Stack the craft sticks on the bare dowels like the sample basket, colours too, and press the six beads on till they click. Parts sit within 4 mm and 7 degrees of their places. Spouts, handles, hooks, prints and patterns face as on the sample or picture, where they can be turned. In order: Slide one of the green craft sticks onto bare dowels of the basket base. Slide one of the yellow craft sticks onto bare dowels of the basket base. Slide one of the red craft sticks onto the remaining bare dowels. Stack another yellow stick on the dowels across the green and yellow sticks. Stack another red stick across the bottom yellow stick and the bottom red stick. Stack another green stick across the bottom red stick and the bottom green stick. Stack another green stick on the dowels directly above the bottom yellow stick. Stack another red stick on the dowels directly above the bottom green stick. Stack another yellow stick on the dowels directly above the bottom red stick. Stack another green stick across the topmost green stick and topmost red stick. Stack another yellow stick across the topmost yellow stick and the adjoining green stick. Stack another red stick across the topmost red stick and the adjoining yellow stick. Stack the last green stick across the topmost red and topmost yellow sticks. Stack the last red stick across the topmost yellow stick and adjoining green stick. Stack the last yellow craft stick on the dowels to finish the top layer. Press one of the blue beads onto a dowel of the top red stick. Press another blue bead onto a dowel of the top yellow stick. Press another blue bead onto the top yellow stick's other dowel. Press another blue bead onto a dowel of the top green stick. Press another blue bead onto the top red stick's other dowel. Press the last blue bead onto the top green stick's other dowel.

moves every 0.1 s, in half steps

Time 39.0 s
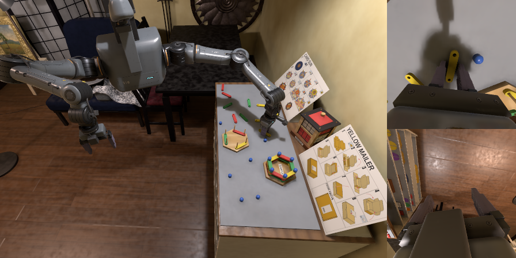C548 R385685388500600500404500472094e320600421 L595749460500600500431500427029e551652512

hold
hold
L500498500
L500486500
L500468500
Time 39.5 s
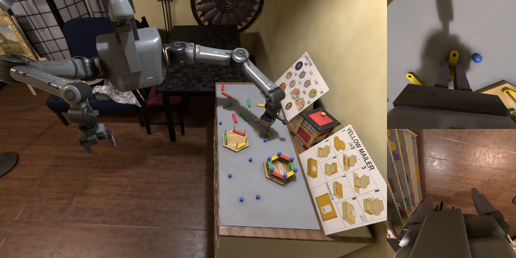C548 R385685388500600500404500472094e320601421 L595747460501600500431500427017e551651513

L493442496502496500500
L480424491502492500500
L452428477500490500500
Re498500500 L430442468500490500500e502476517
L414460457500490502500e501474504
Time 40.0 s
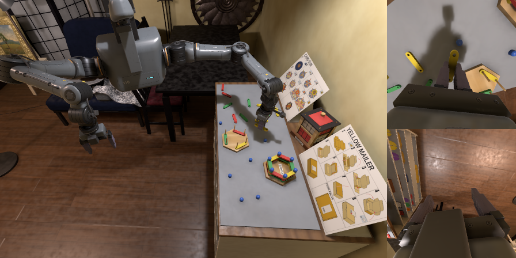C548 R385685388500600500404500472094e320601421 L585730455501600500436501423017e552645518

Re500498500 L409474454500490502500e500474492
L406482455501492502500e498474483
L406484455500492502500e496470476
L406488455500490502500e495474470
L408496456500490500500e493484461
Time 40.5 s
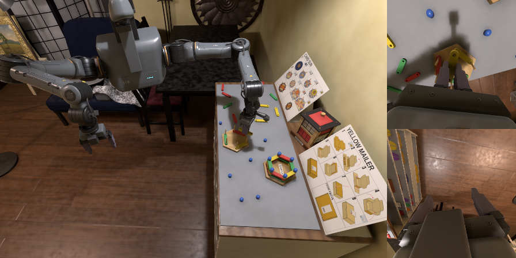C548 R385685388500600500404500472094e320600421 L557725442500600500444500417017e551638513

L410508456500492500500
L419516461500492502500
L441518473500494502500
L465514483
L484506492500498500500
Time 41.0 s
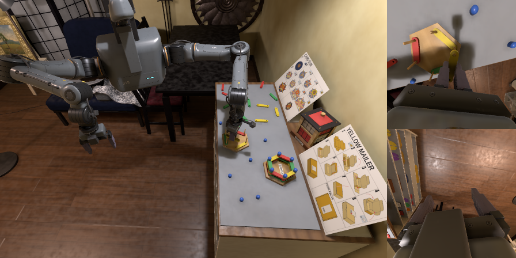C548 R385685388500600500404500471094e320601421 L540728434500600500449500414017e549638504

hold
hold
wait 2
L502508500
L502514500
L500516500
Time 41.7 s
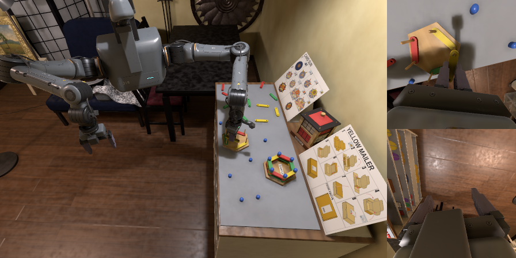C548 R385685388500600500404500472094e320601421 L540730434500600500449500414017e549638503

L500516500
L500524500
L500534500
L500542500
L500544500
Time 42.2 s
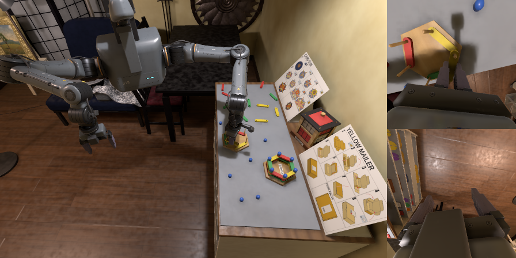C548 R385685388500600500404500472094e320601421 L540738434500600500449500414017e549641501

L500534500
L500520500
L500508500
L500502500
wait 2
L500500500500500500515
hold
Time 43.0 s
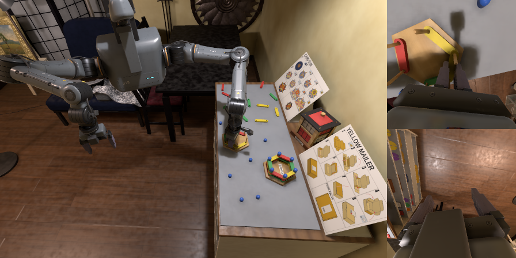C548 R385685388500600500404500472094e320601421 L540743434500600500449500414017e549643500

hold
hold
hold
hold
L500492500
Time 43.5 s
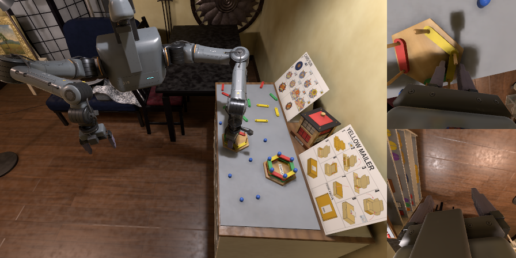C548 R385685388500600500404500472094e320601421 L540743434500600500449500414032e549643500

L500478500e501488504
L501454502e503478513
L500428506500502500500e503472519
L502430533
L503458569500504500500
